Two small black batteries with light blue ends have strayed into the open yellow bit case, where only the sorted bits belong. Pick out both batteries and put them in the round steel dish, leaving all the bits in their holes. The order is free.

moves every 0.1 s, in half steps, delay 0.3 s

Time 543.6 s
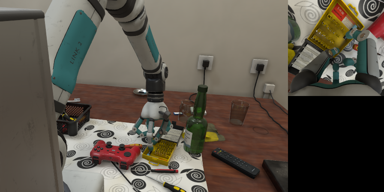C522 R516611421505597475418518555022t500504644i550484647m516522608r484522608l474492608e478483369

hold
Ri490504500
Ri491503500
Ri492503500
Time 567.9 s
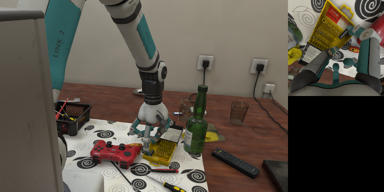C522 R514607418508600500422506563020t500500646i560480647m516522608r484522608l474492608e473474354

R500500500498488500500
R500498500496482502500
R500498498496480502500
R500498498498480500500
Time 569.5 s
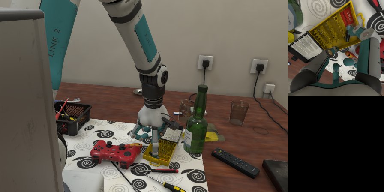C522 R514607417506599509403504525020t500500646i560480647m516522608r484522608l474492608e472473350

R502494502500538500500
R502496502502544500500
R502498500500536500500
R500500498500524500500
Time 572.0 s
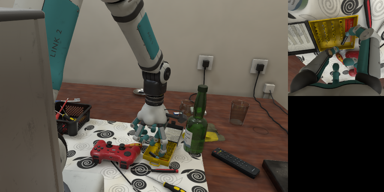C522 R512606413501600498402501480020t500500646i560480647m516522608r484522608l474492608e473473351

R498504494498480498500
R500504496498488498500
R500502498
hold
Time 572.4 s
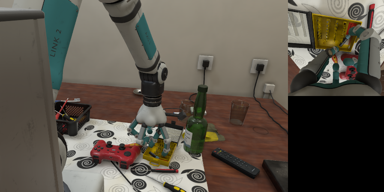C522 R512607411503600496408501460020t500500646i560480647m516522608r484522608l474492608e472473352

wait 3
R500506498500498500500
R498510498502496500500
R498512498
R498510496
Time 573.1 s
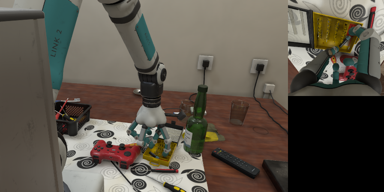C522 R512608411504600495411502455020t500500646i560480647m516522608r484522608l474492608e472473352

hold
R500500496
R500500494
R502500492
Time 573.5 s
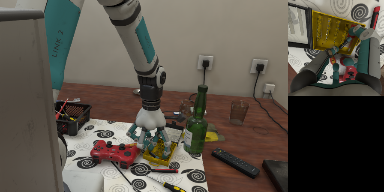C522 R511610411504600496412502453020t500500647i560480647m516522608r484522608l474492608e473474353

R504498492
R504498492
hold
hold
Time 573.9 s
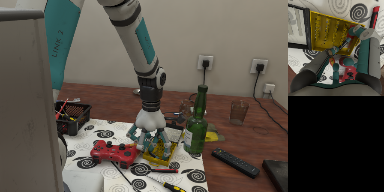C522 R511611410504600496412502453020t500500646i560480647m516522608r484522608l474492608e473474353

R496498500498500502500
R492500500498500504500
R492500498500500506500
R496500494500498506500
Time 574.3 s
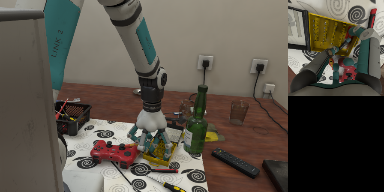C522 R512610409504600496411502454020t500500646i560480647m516522608r484522608l474492608e473473352

R498502492502498506500
R498502494
R498502496502500502500
hold
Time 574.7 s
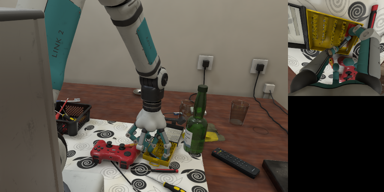C522 R511610409501600495412498453020t500500647i560480647m516522608r484522608l474492608e473474353

hold
R502500496498500502500
R502498494496502502500
R502498496498502502500
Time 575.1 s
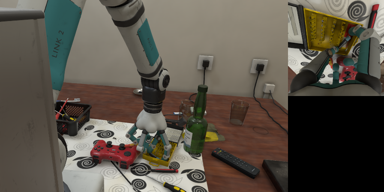C522 R510611408499600497412497453020t500500646i560480647m516522608r484522608l474492608e474474352

R502500498498500504500
R500500500496500504500
R496498502
R496500500500502502500
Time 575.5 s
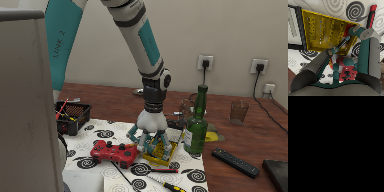C522 R511611408498600495412496453020t500500646i560480647m516522608r484522608l474492608e474474353

R498500496
hold
hold
hold
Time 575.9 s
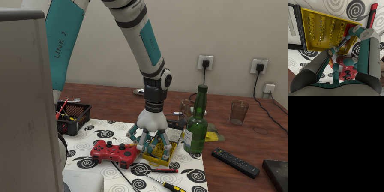C522 R510611408495600493411493454020t500500646i560480647m516522608r484522608l474492608e475475354

Ri487505499
hold
Ri488505499
Ri489504499
Ri488503499
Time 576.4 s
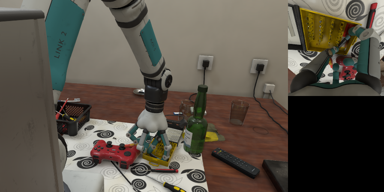C522 R510611408495600493411492454020t500500646i560480647m516522608r484522608l474492608e475474354

hold
Ri488503499
Ri488503499
Ri487504499
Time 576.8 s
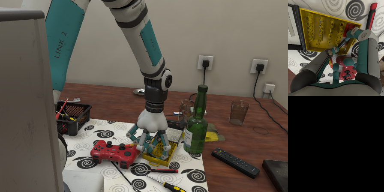C522 R510611408495600493411492454020t500501646i553483646m516522608r484522608l474492608e475474354

hold
hold
R500496498
R500494498
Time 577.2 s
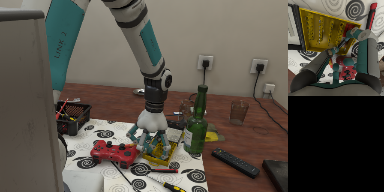C522 R510611408495600493411492454020t500501646i553482647m516522608r484522608l474492608e475474354

R502488498
R502484498i507499500
R502480498i514499501
R500478498i514498501
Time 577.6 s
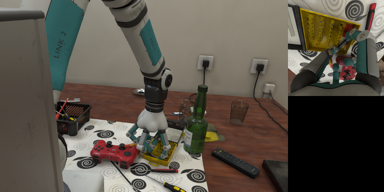C522 R510610408495600493411492454020t500501646i545484646m516522608r484522608l474492608e475474353

R500486498i505499500
R500494498i498499500
Ri496500500
hold
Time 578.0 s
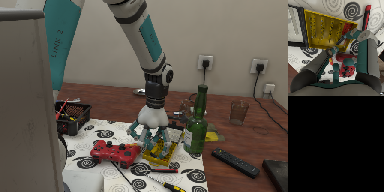C522 R511607408495600493411492454020t500500646i553484647m516522608r484522608l474492608e473473351

hold
hold
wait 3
Ri507497500
hold
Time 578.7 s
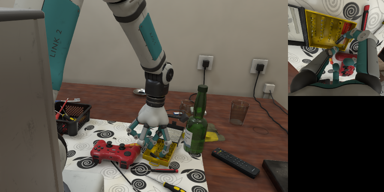C522 R511606408495600493411492454020t500500646i551484647m516522608r484522608l474492608e473473351

hold
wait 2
Ri501500500
hold
hold
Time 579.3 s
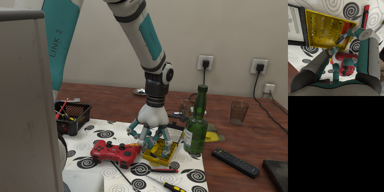C522 R511606408495600493411492454020t500500646i557481647m516522608r484522608l474492608e473473351

hold
R504502504500508508500
R508506508501514518500
R508510504501510520500
R504510500499504516500
R500510498499500510500
R498510496500500502500
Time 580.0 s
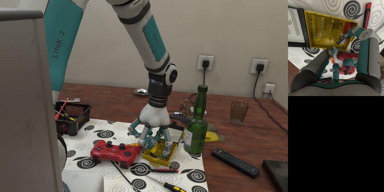C522 R511606408491599493410489458020t500500646i558481647m516522608r484522608l474492608e476474353

R496508498496500496500
R494506500492500494500
R494506502492500494500
R496506500492500494500
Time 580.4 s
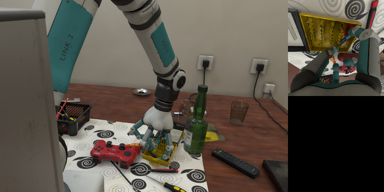C522 R511609409481598493410480461020t500500646i558481647m516522608r484522608l474492608e479476355

R498504500494500496500i500501499
Ri499501499
hold
hold
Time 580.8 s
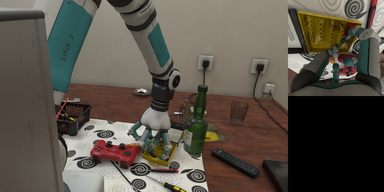C522 R511611409486598487409482462020t500500646i559481647m516522608r484522608l474492608e479477358

Ri497501501
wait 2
Ri497500500
Ri495501500
Ri493501500
Ri492501500
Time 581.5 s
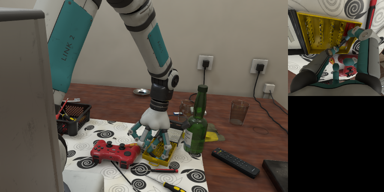C522 R511611409486598486409482462020t500500646i556482647m516522608r484522608l474492608e479477358

hold
Ri492501499
hold
hold
Ri488504499
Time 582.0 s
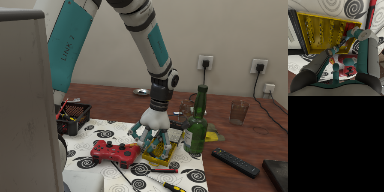C522 R511611409486598486409482462020t500500646i554482647m516522608r484522608l474492608e479477358

Ri488505499
hold
Ri488505498
Ri488505498
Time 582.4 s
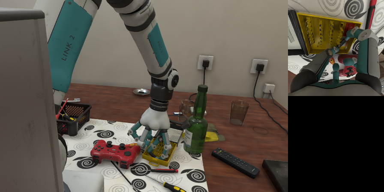C522 R511611409486598486409482462020t500501646i553482646m516522608r484522608l474492608e479477358

hold
hold
hold
hold
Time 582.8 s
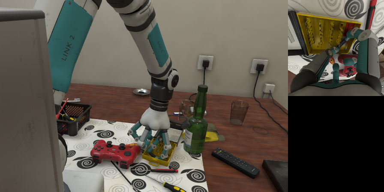C522 R511611409486598486409482462021t500501646i553483646m516522608r484522608l474492608e479477358

R498500496502494498500
R498500494504490496500
R498498494504488496500
R498498496504488494500
R498500496504488494500
